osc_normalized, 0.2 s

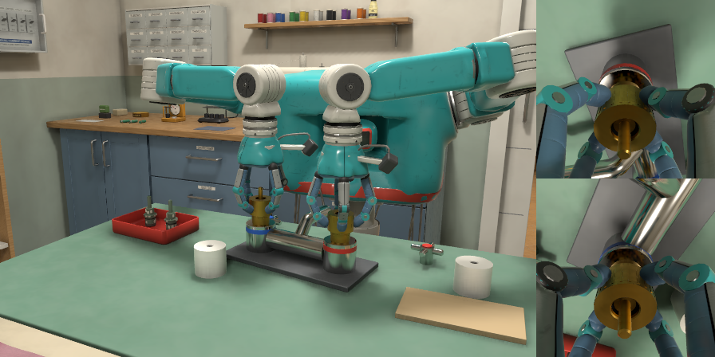R 476 -86 93, -1 0 -100, 86 -51 0, 34, tips 0 -24 121, 24 0 121, 0 24 122, -24 0 122. L 515 69 94, 0 1 -100, 95 30 1, 34, tips 0 23 122, 24 0 122, 0 -24 122, -24 0 122. Base. Camera 1262 230 338, -91 -35 -23, -36 93 0

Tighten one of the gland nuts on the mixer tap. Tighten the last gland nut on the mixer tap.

[0.000, 0.000, 0.000, 0.000, 0.000, -0.670, 0.69, 0.000, 0.000, 0.000, 0.000, 0.000, 0.000, 0.000, 0.000, 0.000, 0.000, 0.000, 0.000, -0.001, 0.004, 0.002, -0.003, 0.001, -0.670, 0.69, 0.000, 0.000, 0.000, 0.000, 0.000, 0.000, 0.000, 0.000, 0.000, 0.000, 0.000, 0.000, 0.000, 0.000, 0.000]
